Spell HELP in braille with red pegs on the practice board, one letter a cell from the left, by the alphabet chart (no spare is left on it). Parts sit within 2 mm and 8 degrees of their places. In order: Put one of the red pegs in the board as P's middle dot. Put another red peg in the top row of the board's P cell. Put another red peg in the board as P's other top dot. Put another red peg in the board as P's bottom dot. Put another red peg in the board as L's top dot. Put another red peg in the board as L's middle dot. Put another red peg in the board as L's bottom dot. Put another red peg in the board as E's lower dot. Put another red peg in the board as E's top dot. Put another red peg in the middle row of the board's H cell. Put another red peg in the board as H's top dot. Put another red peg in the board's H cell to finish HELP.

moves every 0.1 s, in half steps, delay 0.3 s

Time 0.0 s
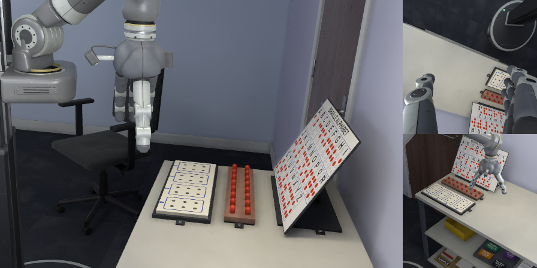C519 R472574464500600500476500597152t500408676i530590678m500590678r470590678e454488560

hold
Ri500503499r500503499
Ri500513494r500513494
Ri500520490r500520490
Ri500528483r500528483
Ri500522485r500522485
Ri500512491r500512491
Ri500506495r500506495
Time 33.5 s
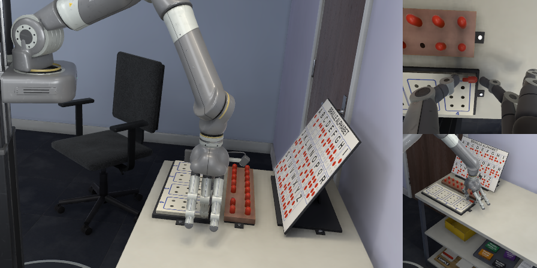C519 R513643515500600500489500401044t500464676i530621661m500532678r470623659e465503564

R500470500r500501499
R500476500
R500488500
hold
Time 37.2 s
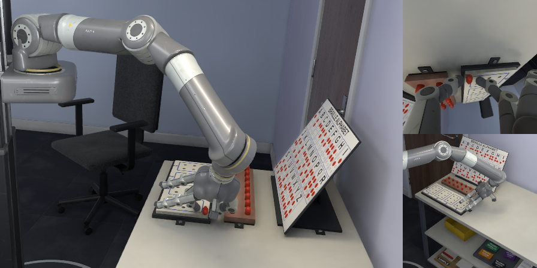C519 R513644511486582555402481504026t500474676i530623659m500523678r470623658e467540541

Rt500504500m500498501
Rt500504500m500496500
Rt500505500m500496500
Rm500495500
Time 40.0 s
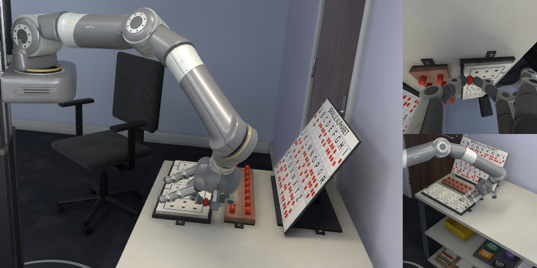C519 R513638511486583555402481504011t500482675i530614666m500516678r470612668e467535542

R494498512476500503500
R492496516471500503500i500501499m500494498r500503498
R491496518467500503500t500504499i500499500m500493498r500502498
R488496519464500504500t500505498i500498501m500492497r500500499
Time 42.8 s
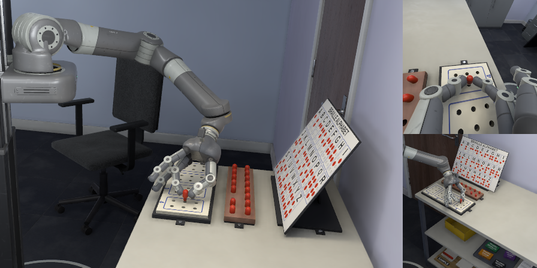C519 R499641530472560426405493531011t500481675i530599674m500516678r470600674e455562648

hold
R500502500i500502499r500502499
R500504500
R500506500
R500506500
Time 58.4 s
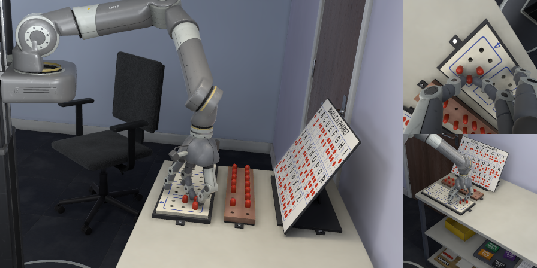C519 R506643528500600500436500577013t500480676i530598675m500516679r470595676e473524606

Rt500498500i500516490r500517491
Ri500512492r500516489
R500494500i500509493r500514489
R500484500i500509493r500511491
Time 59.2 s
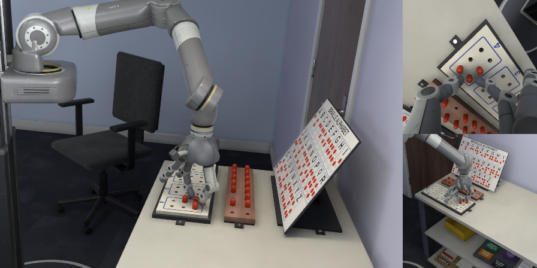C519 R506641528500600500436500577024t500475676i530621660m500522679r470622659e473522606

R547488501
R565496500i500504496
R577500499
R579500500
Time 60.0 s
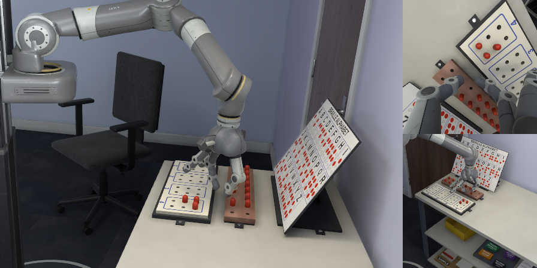C519 R527634528499600500436499577024t500475676i530622659m500522679r470625657e475527601

R503530499
R500520500
R499510502
hold
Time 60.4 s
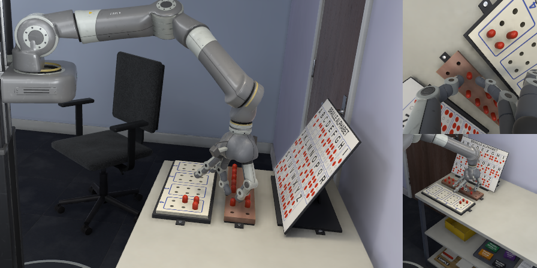C519 R532640528500600500436500577024t500475676i530622659m500522679r470625657e476532599

hold
hold
R500500500t500506500i500503497m500494500
R500502500
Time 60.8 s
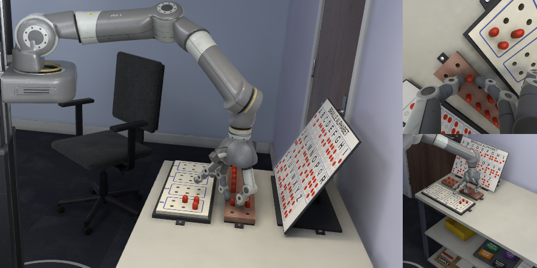C519 R532642528500600500436500577024t500475676i530622659m500522679r470625657e477533600

Rm500494500
R500502500t500506500i500503497m500494500
Rt500506500m500494500
Rt500502499m500495498
R500492500t500506497i500501499m500489495r500497503
R500482500t500510495i500497502m500483491r500493506
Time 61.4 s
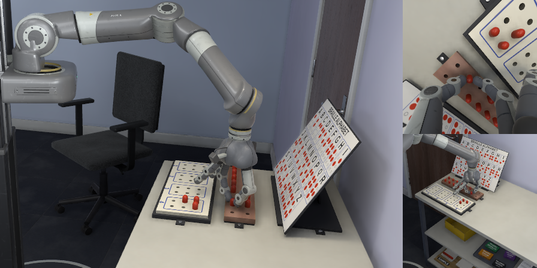C519 R532642528500600500436500577012t500481677i530621660m500516679r470625657e477533599

R497470501t500512495i500493505m500482492r500491508
R493462501t500512495i500493505r500492506
R481462502i500496503r500492506
R463468501i500499500r500492506
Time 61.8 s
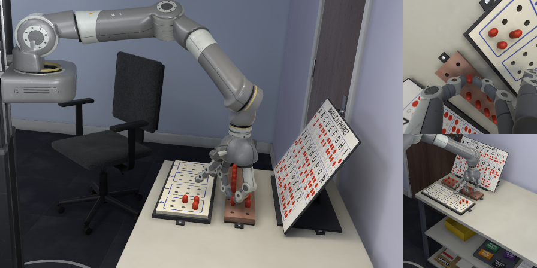C519 R532639528500600500436500577010t500482676i530614666m500514678r470619662e476531600

R439482500i500501499r500492505
R419494501r500493505e486468527
R404500503e485468530
R397500504i500504497r500496502
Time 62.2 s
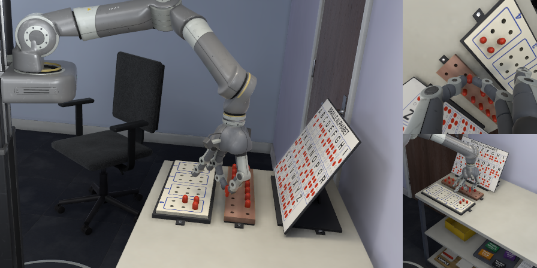C519 R524632528501600500436501577009t500482676i530605672m500514678r470610669e474523604

R400500503r500501499
R411504504
R434518502r500498501
R456532502
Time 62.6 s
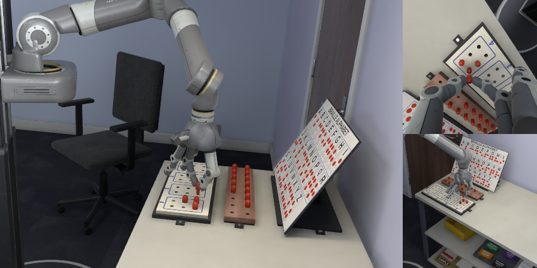C519 R502632529501600500436501577009t500482676i530602674m500514678r470604672e470515609

R478530500
R491518500r500497502
hold
R500502500
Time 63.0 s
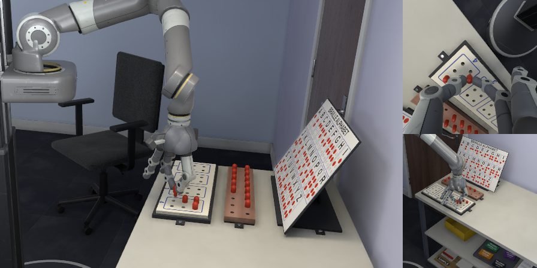C519 R491637529500600500436500577009t500482676i530602674m500514678r470603673e470514609

Rr500500499
hold
hold
R500502500r500496502
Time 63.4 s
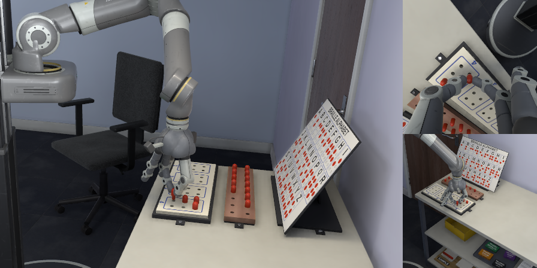C519 R491638529500600500436500577009t500482676i530602674m500514678r470601674e470515609

R502506501t500512495r500494503
R502508501
R500508500
R498510499
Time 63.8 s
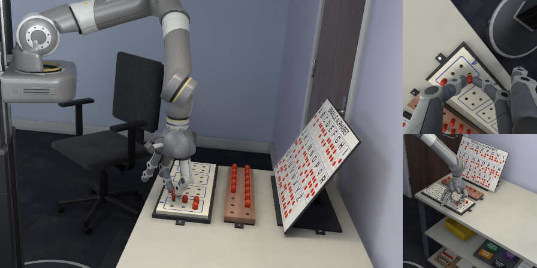C519 R491639529500600500436500577009t500482676i530602674m500514678r470598675e470515609

R500510500
R500510500
R500510500t500509497i500505497m500487495r500499500
R500506500t500503499i500502499m500495499
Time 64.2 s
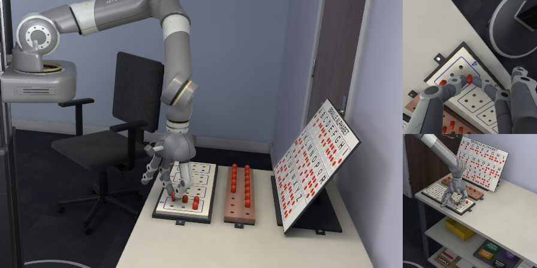C519 R491641529500600500436500577009t500482676i530602674m500514678r470596676e471517609

R500504500t500499500i500501500m500501500r500501500
Rt500498500m500502500r500501500
Rt500496500m500503499
Rt500495500i500498501m500503500
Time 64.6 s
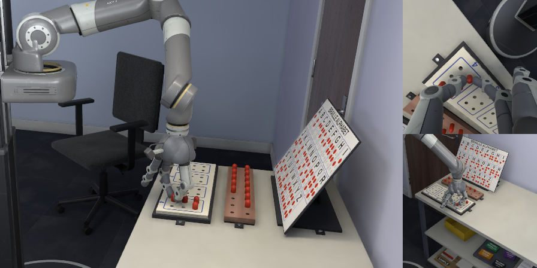C519 R491643529500600500436500577011t500481676i530603673m500516679r470595676e471518609

Rt500494500i500511493m500506500r500514492
Rt500497500i500514491m500504500r500520488
R500498500i500512492m500503500r500520487
R500490500i500507495r500516489
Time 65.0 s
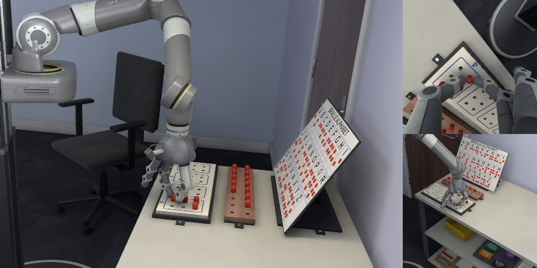C519 R491643529500600500436500577018t500477676i530602674m500519678r470596676e471518609

R500482500i500505496r500511492
R502472501i500505496
R505466503i500505496r500503497
R514470507i500505496
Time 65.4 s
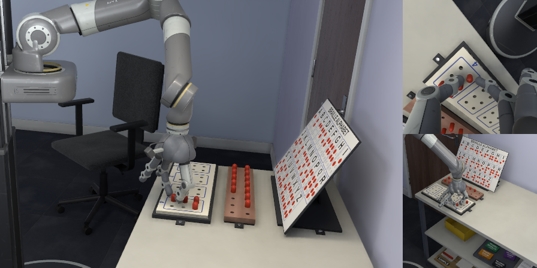C519 R491641529500600500436500577024t500475676i530615665m500522678r470622660e471517609

R529480513i500505495r500503497
R552490522i500505495r500504496
R568498530i500505496
R578500536i500503497
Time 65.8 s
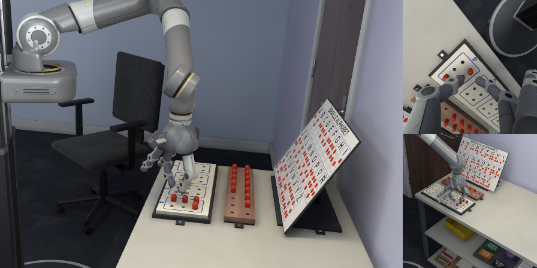C519 R493635530500600500436500577024t500475676i530620661m500522678r470621660e469513610

R584500538i500505496
R586500539
R584500538
R581500535
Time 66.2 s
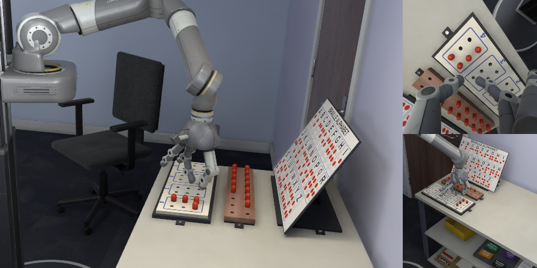C519 R511634539500600500436500577024t500475676i530623658m500522678r470622660e470518615

R572502530
R553508523
R535516515
R518526509
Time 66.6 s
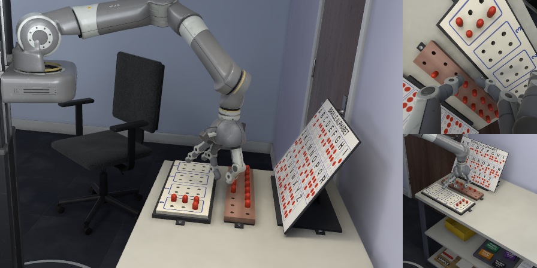C519 R529634546499600500436500577024t500475676i530625657m500522678r470622660e471525616

R507532504
R502526501
R500518500
hold
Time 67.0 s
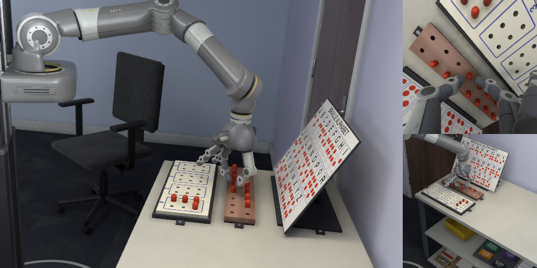C519 R534640549500600500436500577024t500475676i530625657m500522678r470622660e473530615

hold
hold
R498500499t500505500m500495500r500503497
R498502499
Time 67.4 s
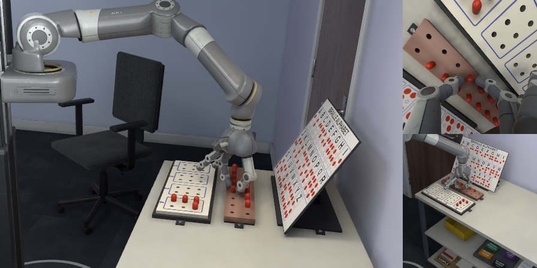C519 R534642549500600500436500577024t500475676i530625657m500522678r470622660e473531614

R499502502t500505500m500495500
R499502502t500505500m500495500
R500502500t500505500m500495500
R500500500t500501500m500494500
R500492500t500504498i500498501m500494497r500503497
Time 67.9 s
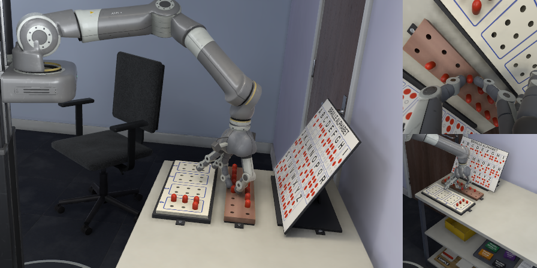C519 R534642549500600500436500577015t500480676i530625657m500518678r470621660e473531615

R500482500t500508496i500494505m500487494r500499500
R498470499t500512495i500493506m500483492r500496504
R494462499i500492506r500494505
R484462501i500492506m500483493r500494504
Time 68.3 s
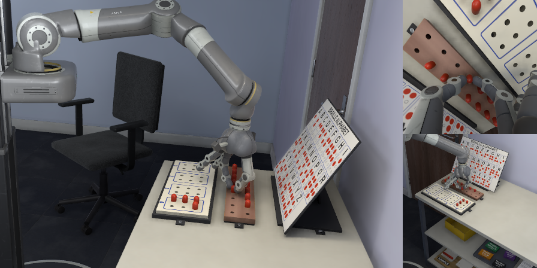C519 R534641549500600500436500577011t500481676i530623658m500515678r470620661e473530615

R470468502t500511496i500492506r500494504
R447482502i500492505r500495504e485476526
R429494502i500492505r500493504e483478529
R423500501i500492505e481472524
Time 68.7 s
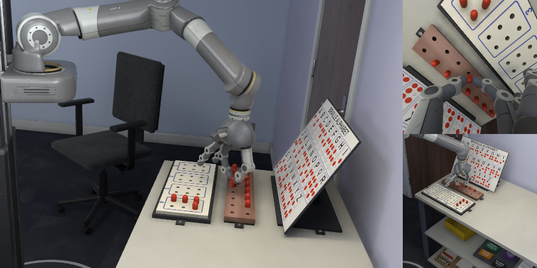C519 R531634549500600500436500577010t500482676i530614665m500515678r470612667e470523617

R426504500i500492505
R443518502i500492505r500495503
R462532501i500493503r500494503
R481530502
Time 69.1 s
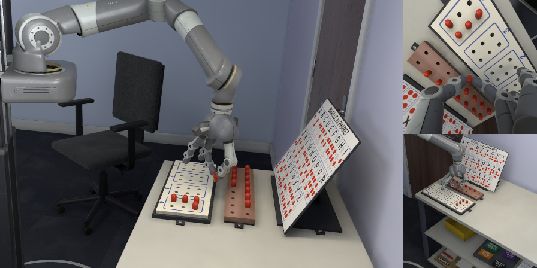C519 R516632549501600500436501577010t500482676i530605671m500515678r470604672e466517623

R491518500
R498508499i500498501r500497501
R500502500
Rr500497501
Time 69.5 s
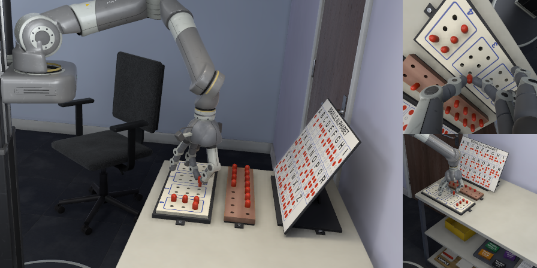C519 R509637550501600500436500577010t500482676i530597675m500515678r470599675e466519624

hold
R500500500
R502502501
R502506501
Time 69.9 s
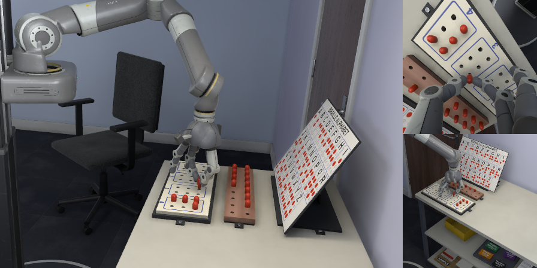C519 R508638550500600500436500577010t500482676i530595676m500515678r470595676e466519624

R500508500
R500508500
R500510500
R500510500
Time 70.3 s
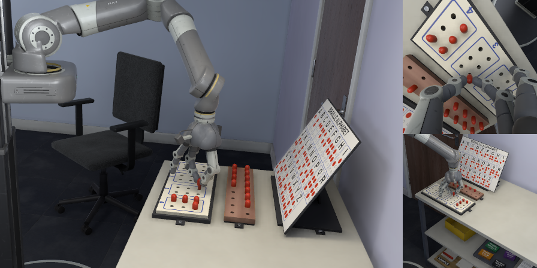C519 R509639550500600500436500577010t500482676i530595676m500515678r470595676e467520624

R500510500
R500510500t500509497m500487495
R500508500t500503499m500496498
R500504500t500499500m500501500
